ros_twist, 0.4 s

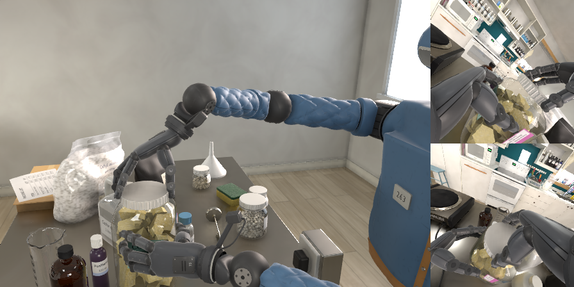R 735 -87 214, 5 27 -96, 99 -12 2, 91, tips 12 5 125, 30 111 121, 6 114 122, -18 107 120. L 735 -39 143, 27 -96 -12, -96 -26 -3, 96, tips 18 11 122, 29 -105 124, 6 -106 125, -17 -98 121. Camera 764 620 559, -22 -92 -32, -97 23 1

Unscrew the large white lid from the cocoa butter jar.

right_twist: {linear: {x: 0.002, y: -0.016, z: 0.002}, angular: {x: 0.02, y: 0.00, z: 0.91}}
right_gripper: {position: 0.076}
right_thumb: {thumb_x: 0.007, thumb_y: 0.002, thumb_z: -0.003}
right_index: {index_x: -0.001, index_y: 0.003, index_z: -0.002}
right_middle: {middle_x: -0.003, middle_y: 0.002, middle_z: -0.002}
right_ring: {ring_x: 0.000, ring_y: -0.003, ring_z: 0.001}
left_twist: {linear: {x: -0.004, y: 0.005, z: 0.000}, angular: {x: 0.00, y: -0.01, z: 0.00}}
left_gripper: {position: 0.085}
left_thumb: {thumb_x: 0.000, thumb_y: 0.000, thumb_z: 0.000}
left_index: {index_x: 0.000, index_y: 0.002, index_z: 0.001}
left_middle: {middle_x: 0.000, middle_y: 0.003, middle_z: 0.000}
left_ring: {ring_x: 0.000, ring_y: 0.000, ring_z: 0.000}
